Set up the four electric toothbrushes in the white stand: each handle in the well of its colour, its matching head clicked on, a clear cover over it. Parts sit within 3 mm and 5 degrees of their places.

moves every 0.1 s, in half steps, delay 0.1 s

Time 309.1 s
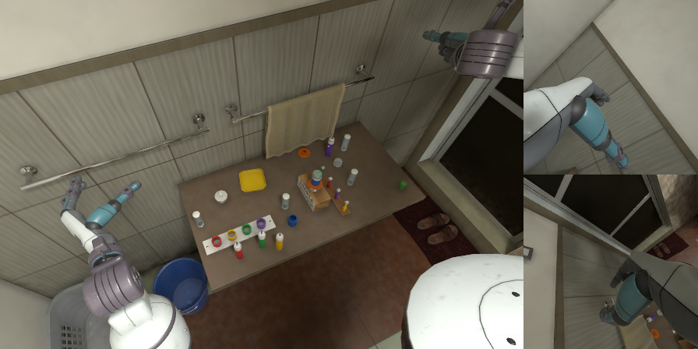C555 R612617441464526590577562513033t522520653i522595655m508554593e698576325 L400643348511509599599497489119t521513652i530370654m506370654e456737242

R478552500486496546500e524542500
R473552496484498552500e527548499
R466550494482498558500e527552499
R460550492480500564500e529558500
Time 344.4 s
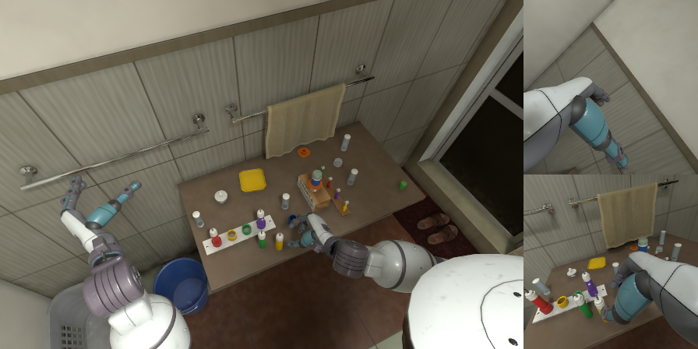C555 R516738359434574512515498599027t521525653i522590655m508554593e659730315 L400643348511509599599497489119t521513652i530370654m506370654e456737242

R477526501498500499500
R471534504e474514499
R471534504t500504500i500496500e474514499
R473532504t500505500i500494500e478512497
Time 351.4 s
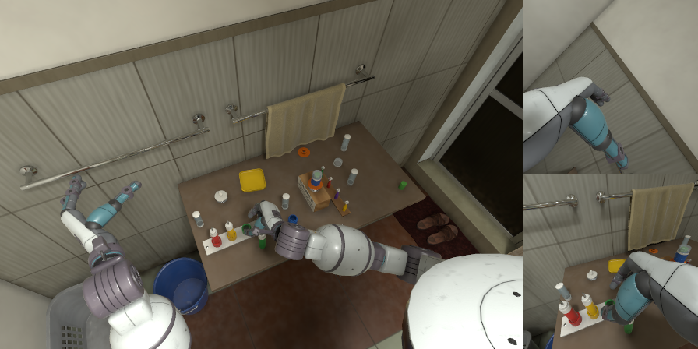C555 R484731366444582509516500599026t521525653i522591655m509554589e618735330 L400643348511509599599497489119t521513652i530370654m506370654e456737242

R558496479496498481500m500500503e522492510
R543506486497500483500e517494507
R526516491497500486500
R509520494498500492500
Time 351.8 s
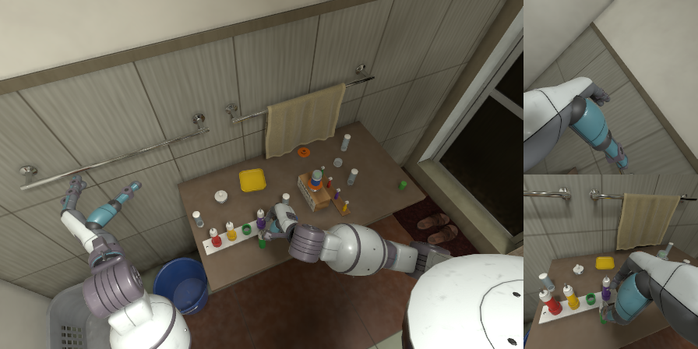C555 R496731362455589508516499599026t521525653i522591655m509554592e622734331 L400643348511509599599497489119t521513652i530370654m506370654e456737242

R499522497
R494518501
R496510502
hold
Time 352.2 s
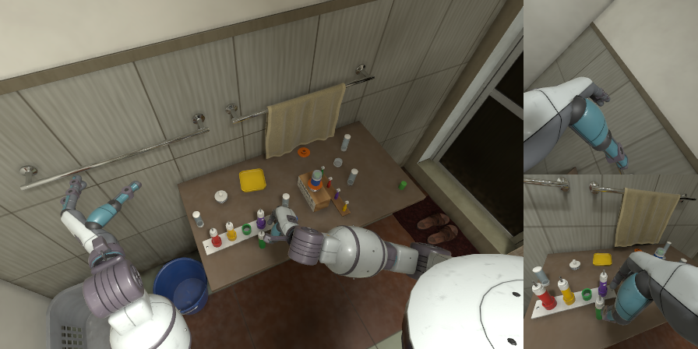C555 R496735362457590508516499599026t521525653i522591655m509554592e622735330 L400643348511509599599497489119t521513652i530370654m506370654e456737242

hold
hold
R494512501501500498500
R487526501
R483538500
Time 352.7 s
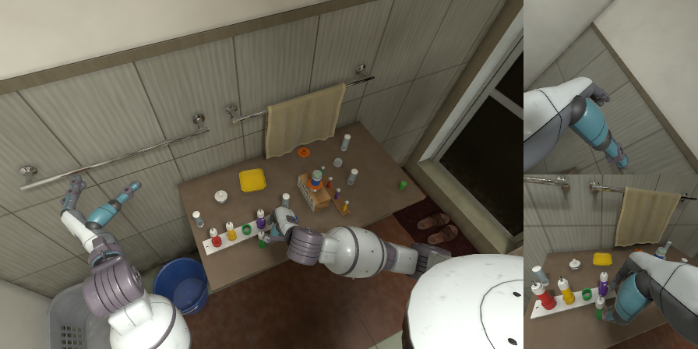C555 R495737362458590508516499599026t521525653i522591655m509554592e621735330 L400643348511509599599497489119t521513652i530370654m506370654e456737242

R482544502t500502500i500497500e497504493
R482542502t500505500i501494500
R485534504i501494500
R490522500t500504500i501494500
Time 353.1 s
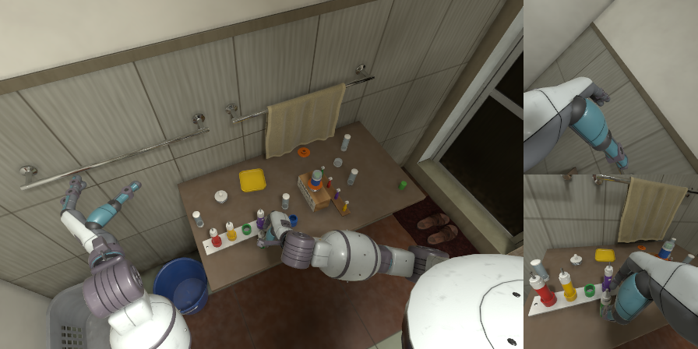C555 R491745362458590508516499599022t521528653i522587655m509554592e620736328 L400643348511509599599497489119t521513652i530370654m506370654e456737242

R494512501t500504500i500494500
Ri500494500
R500502500t500504500i500494500
Rt500504500i501494500
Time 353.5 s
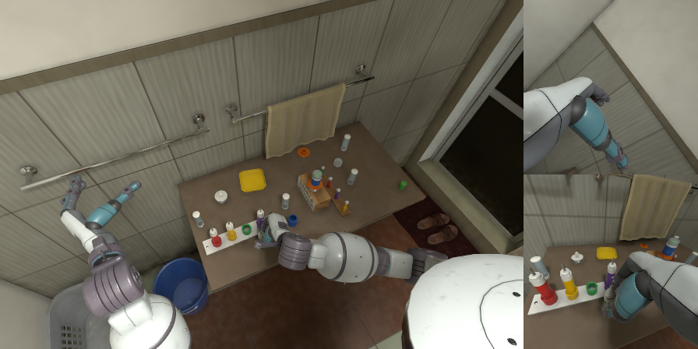C555 R490748363458590508516498599014t521533653i523580655m509554592e620737327 L400643348511509599599497489119t521513652i530370654m506370654e456737242

Rt500504500i501494500
Rt500501500i500498500
Rt500505499i501493498m500500499
R500500500t501511497i502489496m500500496
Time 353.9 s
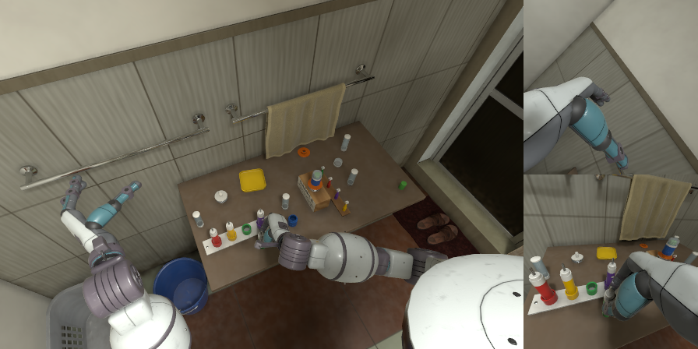C555 R490748363458590508516498599011t521534654i523577656m509554592e620737327 L400643348511509599599497489119t521513652i530370654m506370654e456737242

R500494500t501514496i502486495
R499484502500498500500m500500496
R496470502t501515497i502486496m500500496
R494458505500496500500m500500496e488488521
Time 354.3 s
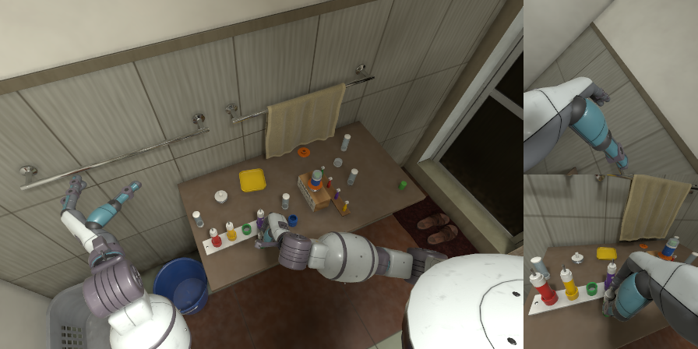C555 R490746363458590508515498599009t521535653i524576655m509554588e619736328 L400643348511509599599497489119t521513652i530370654m506370654e456737242

R488450511500490500500m500500496e486482534
R481446521500484500500e486476541
R474448531498478499500t502514496i502485495m500500496e484472545
R466446540500474500500e485466550
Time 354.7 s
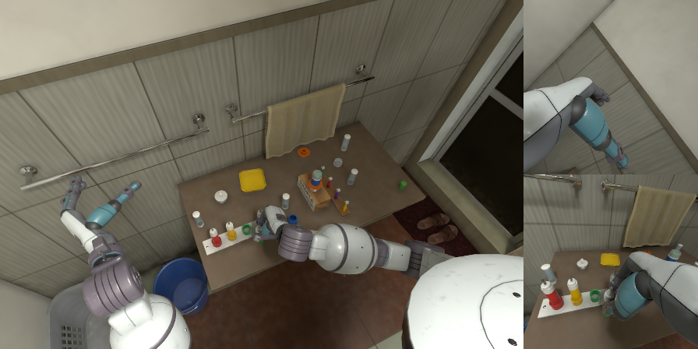C555 R487735365457590504506498600009t521536653i524576655m509554583e616732336 L400643348511509599599497489119t521513652i530370654m506370654e456737242

R462464542500470500500e491466549
R462480542499470502500m500501497e497468544
R465496537499472502500
R471510531499476502500
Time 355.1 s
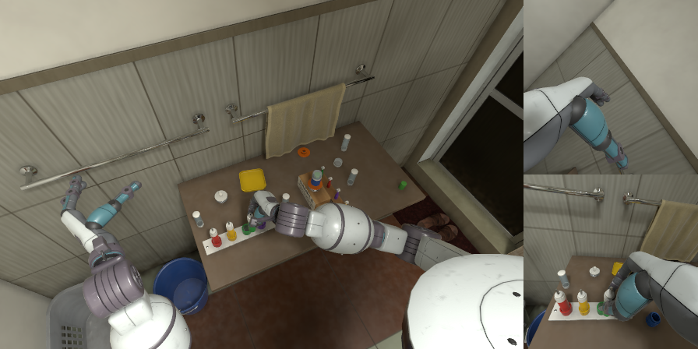C555 R478729374458591494483498599010t521535653i524576655m509555579e614725345 L400643348511509599599497489119t521513652i530370654m506370654e456737242

R479526524499482502500
R484534516501488503500
R493530507
R499522502
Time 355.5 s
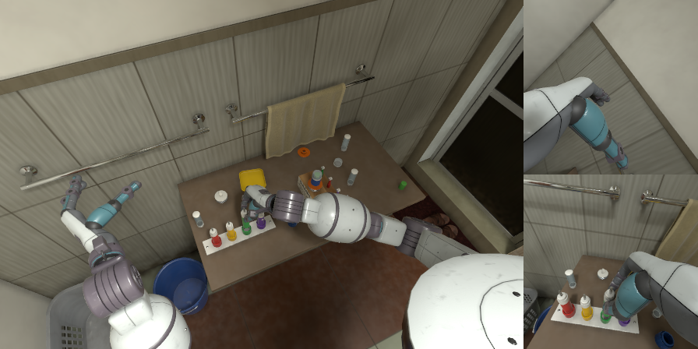C555 R474734378459591490474498596010t521535653i524576655m509555579e615724346 L400643348511509599599497489119t521513652i530370654m506370654e456737242

R500512500500500500500
hold
hold
Rt503515496i502486496
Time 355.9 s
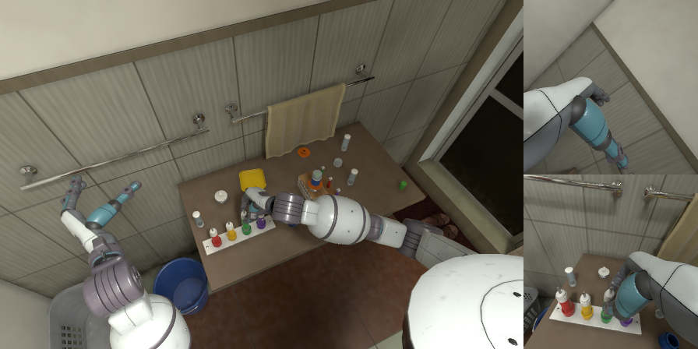C555 R474736378459591490473498596010t521535653i524576655m509555579e615725346 L400643348511509599599497489119t521513652i530370654m506370654e456737242

hold
R502502501
R502506501497500501500
R502510501
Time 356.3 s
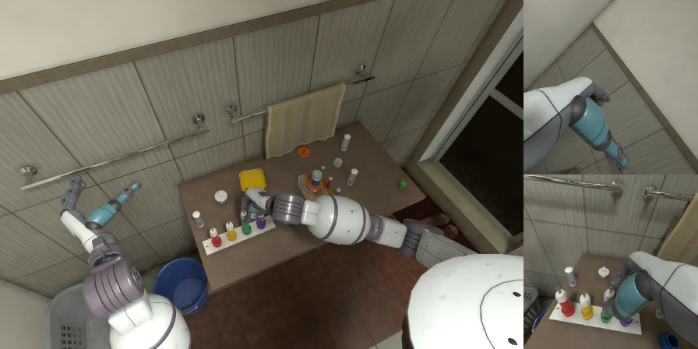C555 R475737378459591490474499596009t521536653i524576655m509555579e616725345 L400643348511509599599497489119t521513652i530370654m506370654e456737242

R502512501
R500514500e504500501
R500518500e506500499
R500520500e505502496
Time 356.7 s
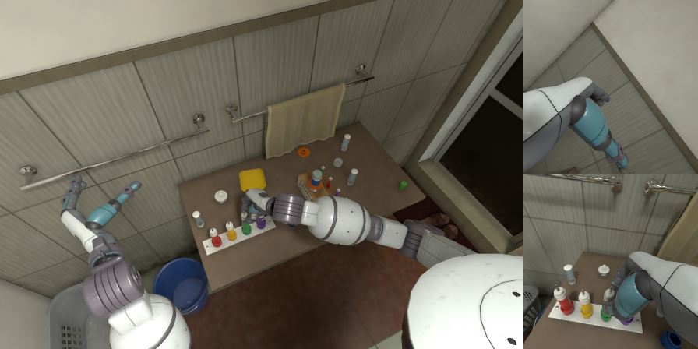C555 R475740378459590489473499596009t521536653i524576655m509555579e616725345 L400643348511509599599497489119t521513652i530370654m506370654e456737242

R500524500
R500522500
R500520500
R500514500
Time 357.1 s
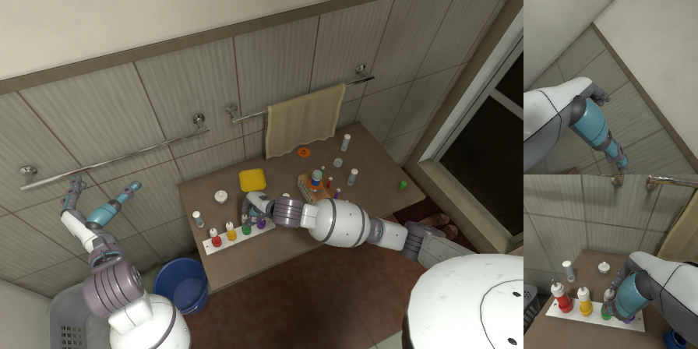C555 R475744378459590489473499596009t521536653i524576655m509555579e617726343 L400643348511509599599497489119t521513652i530370654m506370654e456737242

R500510500
R500504500
hold
hold
hold
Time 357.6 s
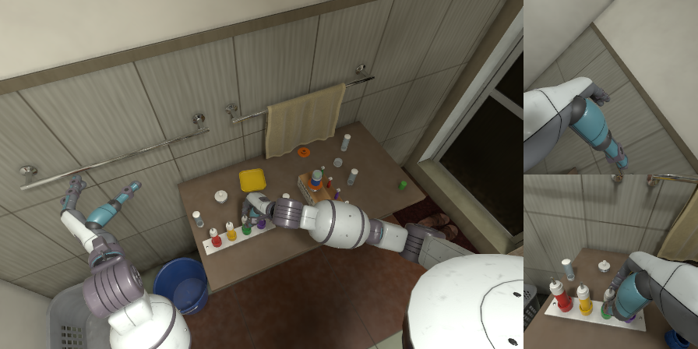C555 R475746378459590489473499596010t522535653i524576655m509555579e617727343 L400643348511509599599497489119t521513652i530370654m506370654e456737242

R500500500t501507498i501492498
R500498500t499500500i500499500
Rt500499500i500501500
R500498500
R502492501t501500500i500501500
R506484502t501499500i500501500
R514470505t500495500i499505500m500500501
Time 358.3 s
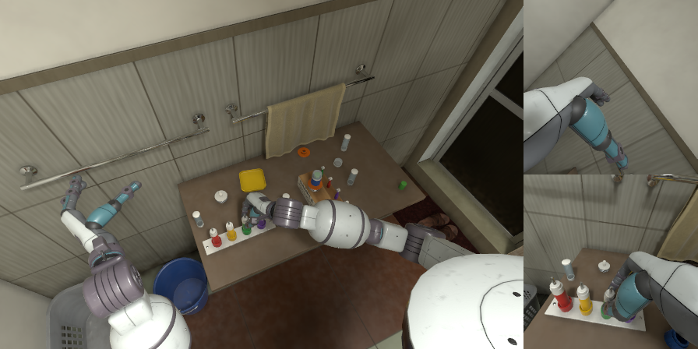C555 R475745378459590489474499596013t521534653i523578655m509555579e618726343 L400643348511509599599497489119t521513652i530370654m506370654e456737242

R523458506t500491500i499511499m500500502
R535444512500504500500t500491500i499511499m500499509e524480521
R549438517500508500500t500502500i500500499m500500507
R564436524500510500500i500496500m500500508
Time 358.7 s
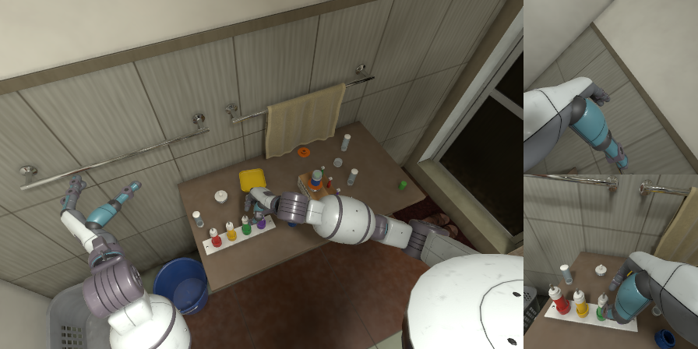C555 R481735380458590490476499597026t522525653i522589655m509554584e623723347 L400643348511509599599497489119t521513652i530370654m506370654e456737242

R576438527500514500500t500507500m500500507
R583444530500518500500m500499505e554478510
R590452532499520497500m500500503e558476508
R593462534499522497500m500500502e559478502
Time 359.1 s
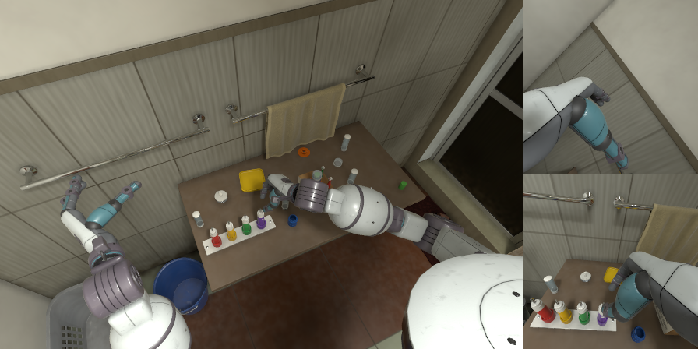C555 R500721387457590496488499599016t522532653i523584655m509554592e634719349 L400643348511509599599497489119t521513652i530370654m506370654e456737242

R593468537500524500500e563480497
R595478538500524500500
R597484539501524498500
R599494539499526497500
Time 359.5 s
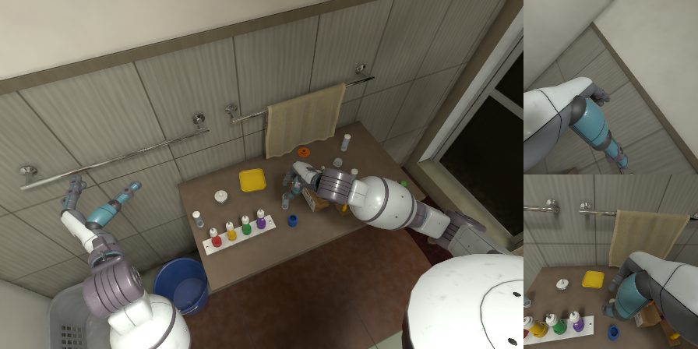C555 R517716394456590502504499600016t522532653i523584655m509554593e648715347 L400643348511509599599497489119t521513652i530370654m506370654e456737242

R598502540499526497500e567480483
R597508542501526498500e568478481
R597514542501526498500e566480475
R596526541500526500500e562484470
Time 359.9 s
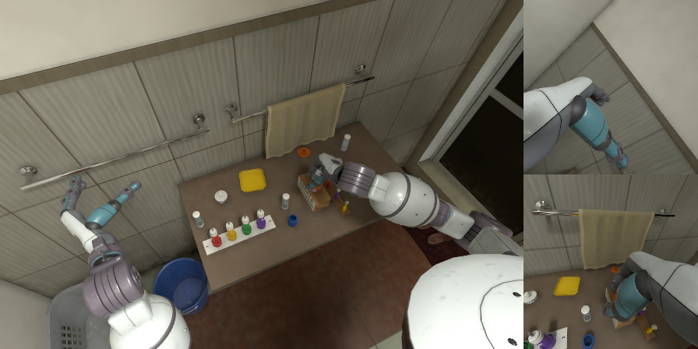C555 R538717404458590510522499597016t522532653i523584655m509554593e662711342 L400643348511509599599497489119t521513652i530370654m506370654e456737242

R590534542501526498500e555486470
R586546541501526498500e547490469
R578550541501524498500e540492469
R569562540501522498500e530500470
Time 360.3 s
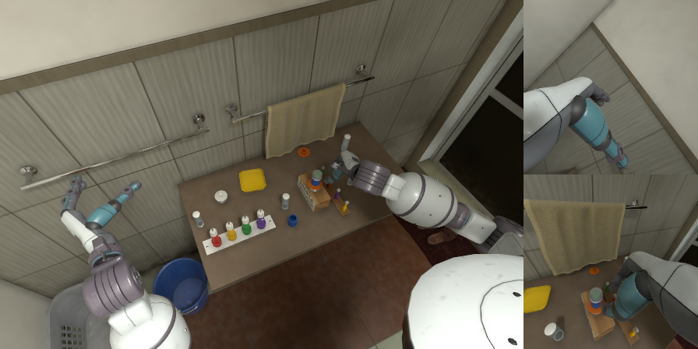C555 R559727414461590519542499591016t522532653i523584655m509554593e673708335 L400643348511509599599497489119t521513652i530370654m506370654e456737242

R556568538500520500500e518506474
R541572535500516500500e506514477
R525568531501512498500e495516482
R507562522501508498500e486520488
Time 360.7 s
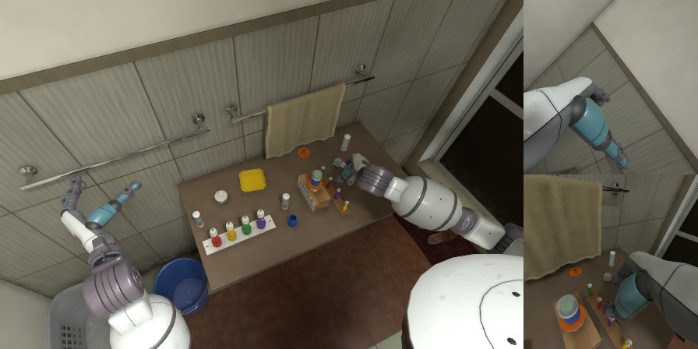C555 R568739421463590522551500586016t522532653i523584655m509554593e675710330 L400643348511509599599497489119t521513652i530370654m506370654e456737242

R497552515e481520492
R492538509e485518494
R494522505e489510498
R496510502e494504501
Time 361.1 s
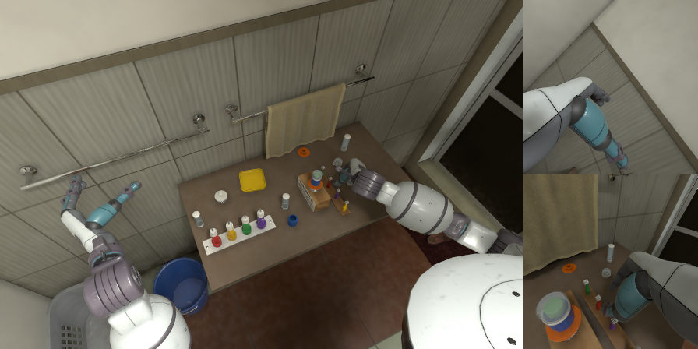C555 R567749424464590523553500585016t522532653i523584655m509554593e672714329 L400643348511509599599497489119t521513652i530370654m506370654e456737242

Re497502501
hold
R500498500500502500500
R500500500
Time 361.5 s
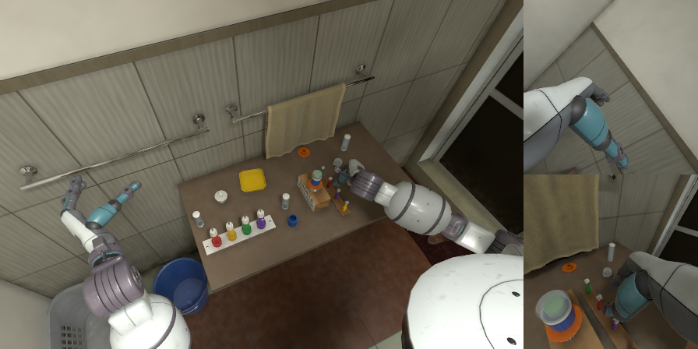C555 R567750425464590524554499584016t522532653i523584655m509554593e672714329 L400643348511509599599497489119t521513652i530370654m506370654e456737242

hold
R499502502
R495512504
R489524505
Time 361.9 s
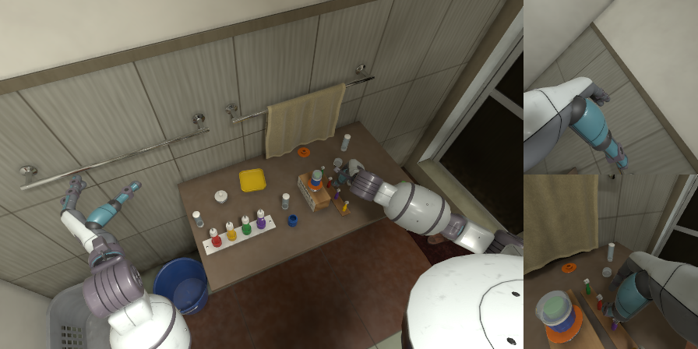C555 R567750425464590524554499584016t522532653i523584655m509554593e671715329 L400643348511509599599497489119t521513652i530370654m506370654e456737242

R484538509
R482542512502500501500t500502500i500499500e481514499
R483542510t500505500i501495500
R487532508
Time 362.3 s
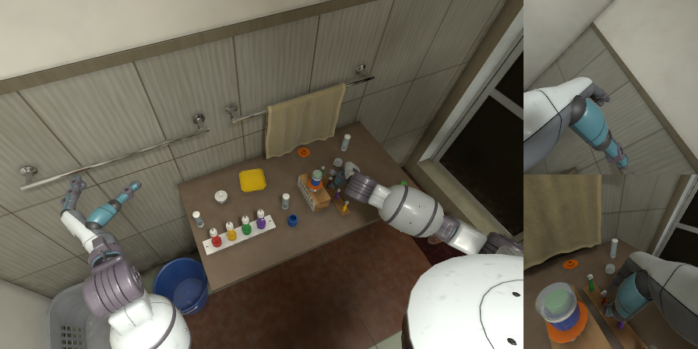C555 R563758427464590524554499584015t522533653i523583655m509554593e667718329 L400643348511509599599497489119t521513652i530370654m506370654e456737242

R494522505t500505500i501495500
R495512504t499505500i500496500
Ri500496500
Rt499505500i500496500
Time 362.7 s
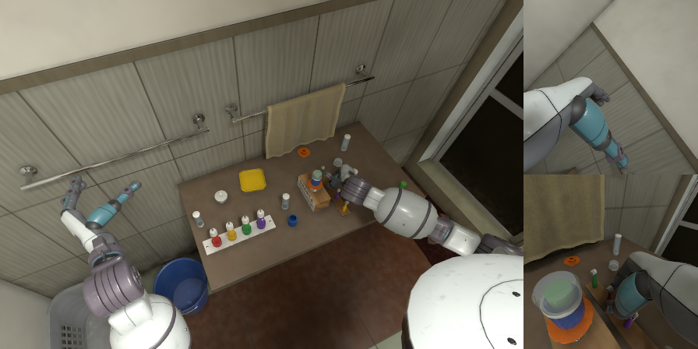C555 R561762428464590524554499584006t521539653i524577655m509554593e665719328 L400643348511509599599497489119t521513652i530370654m506370654e456737242

R500500500t500505500i500495500
Ri500495500
Rt501503499i501497499m500500499
Rt501508497i501493497m500500497
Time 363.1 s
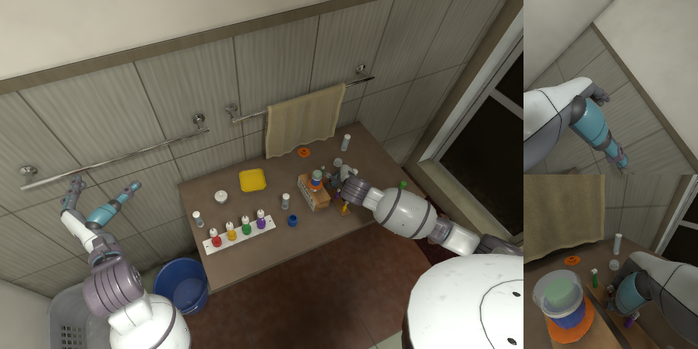C555 R561762428464590524554499584000t521544654i524573655m509554593e665719328 L400643348511509599599497489119t521513652i530370654m506370654e456737242

R500500500t501512496i502489496m500499496
R500492500t501512496m500499496
R500482500i502489497m500500496
R500466500m500500496
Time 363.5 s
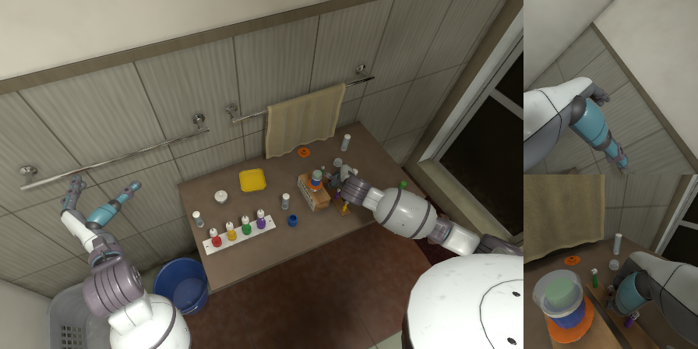C555 R561761428464590524554499584000t521545653i524572654m509553589e665719329 L400643348511509599599497489119t521513652i530370654m506370654e456737242

R499452497m500500496
R497438491500498500500m500500496e509482516
R491432477e510480517
R484430460498496499500m500500496
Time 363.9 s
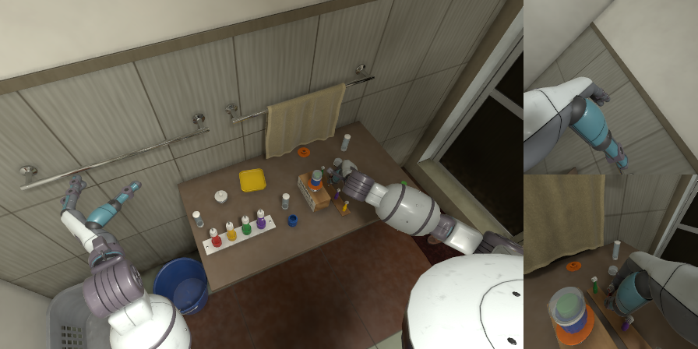C555 R561748426463590524554499584000t521546652i525572655m509554583e667716331 L400643348511509599599497489119t521513652i530370654m506370654e456737242

R476432443498494499500
R468434430500494500500
R459440421500494500500t502511497m500501498e487506505
R450450417497492501500e477510509
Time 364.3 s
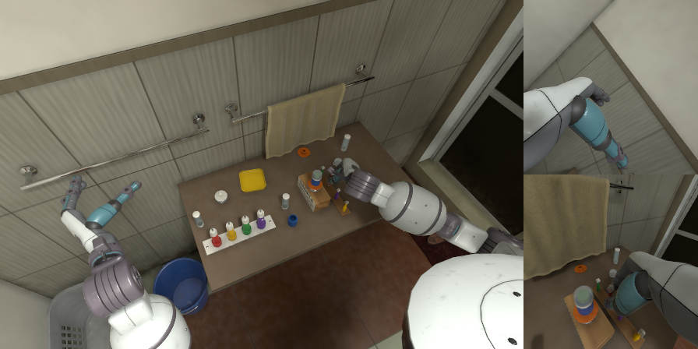C555 R556736414463590523551499586000t521546653i525572655m509554581e666716332 L400643348511509599599497489119t521513652i530370654m506370654e456737242

R444456418497490501500e467516509
R437462418498490499500m500501499e456522508
R432468419498490499500e444526510
R427472423497490501500e434528511
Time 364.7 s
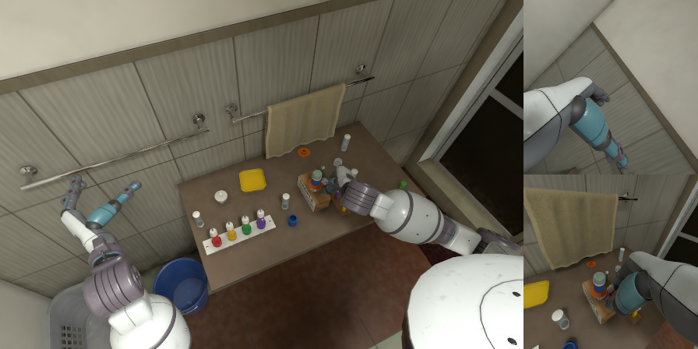C555 R544727396461590521545499589000t521546653i525572655m509555579e658720334 L400643348511509599599497489119t521513652i530370654m506370654e456737242

R424478426497490501500e427530511
R418480432500488500500e419530512
R413482436500488500500e413528513
R410486441497490501500e407524512
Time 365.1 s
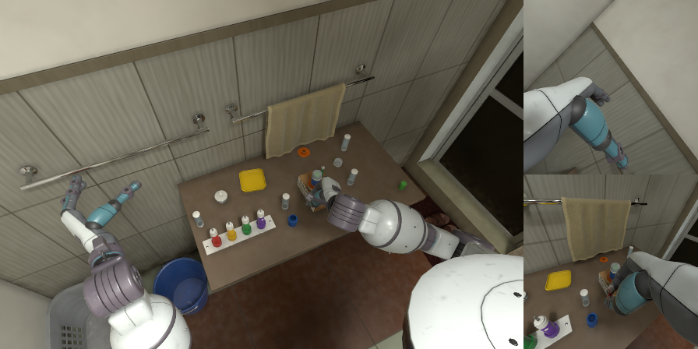C555 R528722381460590517538499593000t521546653i525572655m509556579e641726336 L400643348511509599599497489119t521513652i530370654m506370654e456738242

R406488446497490501500e403520511
R405492452497488501500e404516509
R401496457499488502500e403514507
R398496464499488502500e403508507
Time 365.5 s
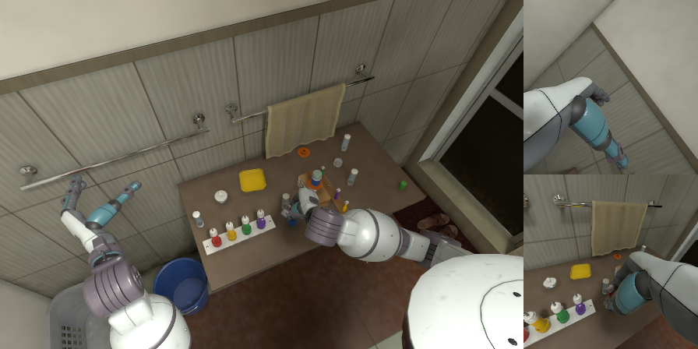C555 R508720369459590513531500595000t521546653i525572655m509556579e620730338 L400643348511509599599497489119t521513652i530370654m506370654e456737242

R397500471500488500500e405504505
R395500477499490502500e407498502
R393504483499490502500e411496500
R393504490499490502500e414492502
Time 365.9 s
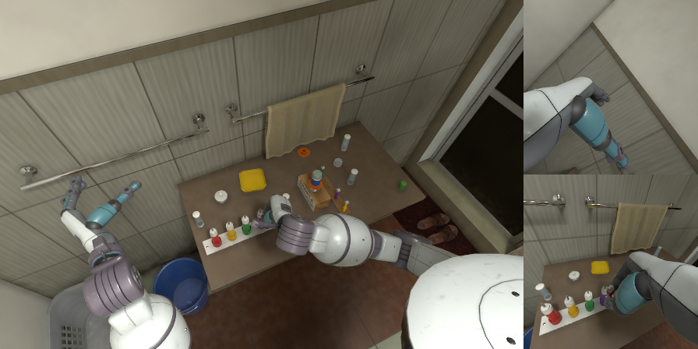C555 R483719362458590509522501597000t521546653i525572655m509556579e600730339 L400643348511509599599497489119t521513652i530370654m506370654e456737242

R394508495499490502500e418490500
R394508503499490502500e422486500
R399512506499490502500e427484501
R410512511501492503500e438484502
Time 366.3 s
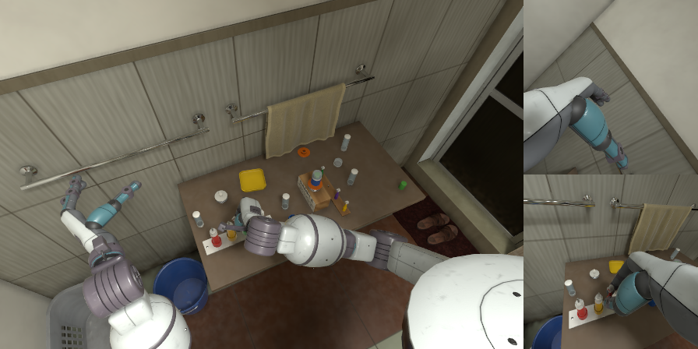C555 R463721362458590506516501599000t521546653i525572655m509556579e583727339 L400643348511509599599497489119t521513652i530370654m506370654e456737242

R423510513501494503500e450484499
R442508514501496503500e462488498
R460510512t503510497i501489496e477492499
R480512508
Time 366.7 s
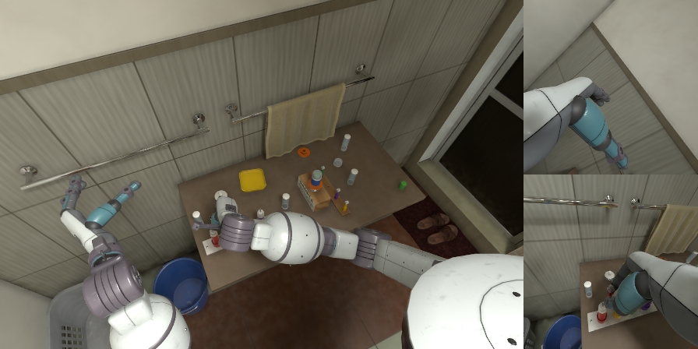C555 R448723364457590504512501599000t521546653i525572655m509556579e573724339 L400643348511509599599497489119t521513652i530370654m506370654e456737242

R492508504
R499508502500498500500
R502504501
hold
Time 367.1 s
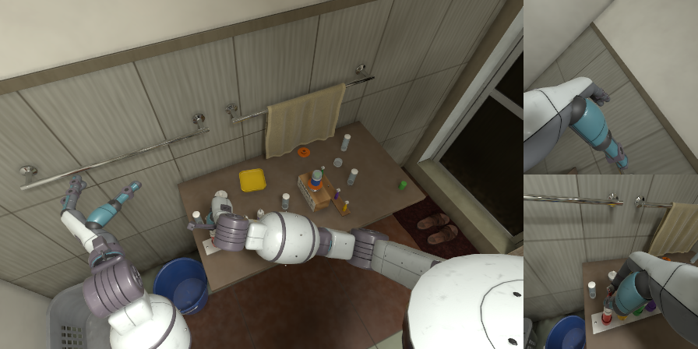C555 R446724364457590504511501599000t522545653i524571654m509556579e573724339 L400643348511509599599497489119t521513652i530370654m506370654e456737242

hold
R500502500503500499500
R501506498504500501500
R501510498
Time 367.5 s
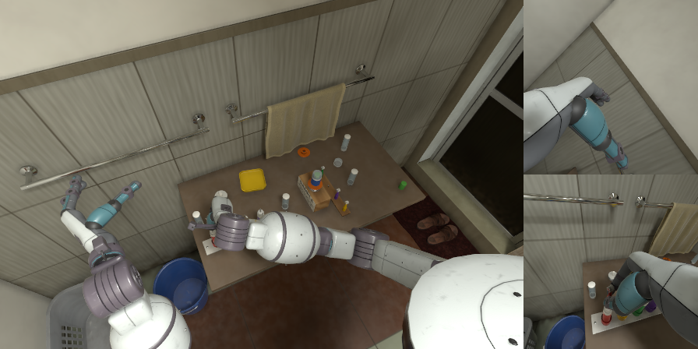C555 R446725364457590505511500599000t522545653i524571654m509556579e574724339 L400643348511509599599497489119t521513652i530370654m506370654e456737242

R500512500
R499510502
R500510500
R500510500
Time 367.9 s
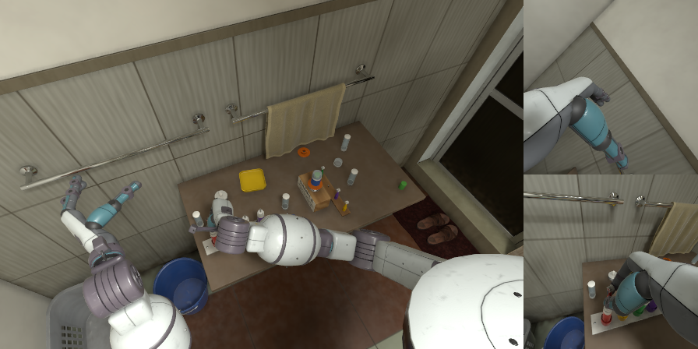C555 R446727365457590505511499599000t522545653i524571654m509556579e575725338 L400643348511509599599497489119t521513652i530370654m506370654e456737242

R500510500
hold
hold
hold
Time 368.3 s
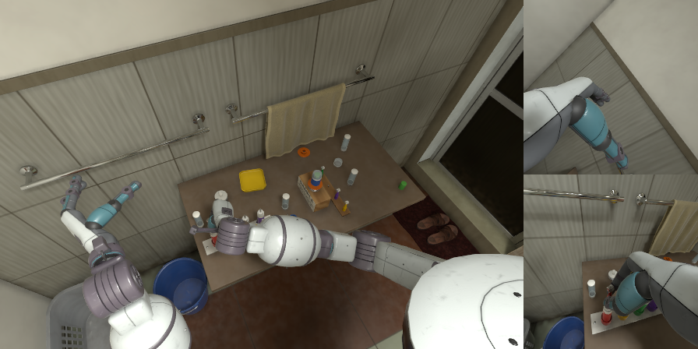C555 R446728365457590505511499599000t522545653i524571654m509556579e575725338 L400643348511509599599497489119t521513652i530370654m506370654e456737242

R500504500t502517494i503484494
R500510500t502520492i503480492
R500516500t502522492i504479491
R500522500i504478491
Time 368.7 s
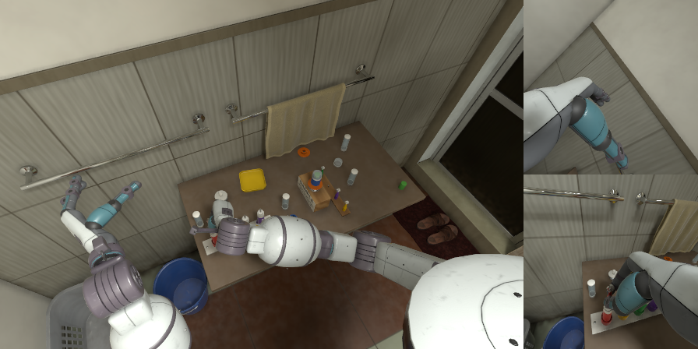C555 R446729365456590506511499599000t522546652i524571654m509556579e575726337 L400643348511509599599497489119t521513652i530370654m506370654e456737242

R500528500
R498528499e506504499
R500530500
R500532500
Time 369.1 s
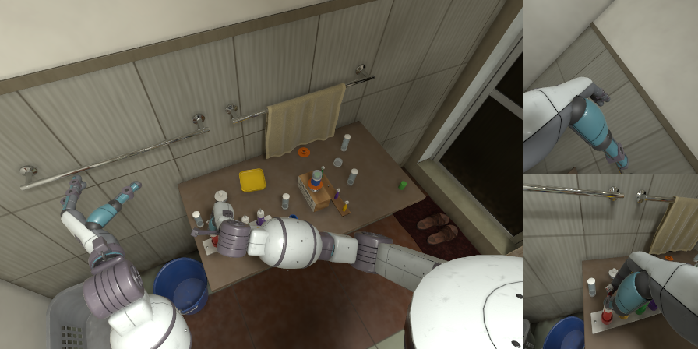C555 R446732365456589506511499599000t523546653i525571654m509556579e577726337 L401643348511509599599497489119t521513652i530370654m506370654e456737242

R500534500
R497526501
hold
hold
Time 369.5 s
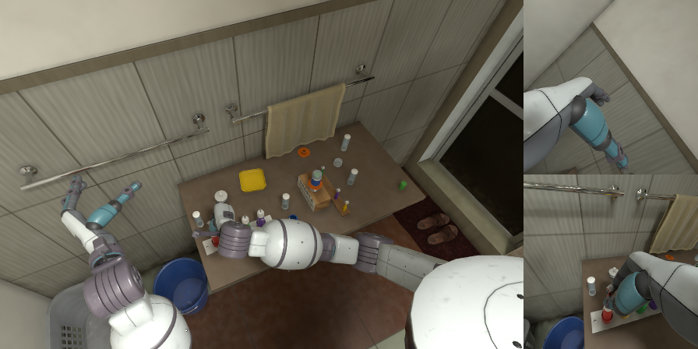C555 R446733364455589506511499599000t523546653i525571654m509556579e577727337 L401643348511509599599497489119t521513652i530370654m506370654e456737242

hold
R499518502i503480492
R499510502t501520493i503481493
R497500501t501519493i503482493
R497492501t501518494i503483494
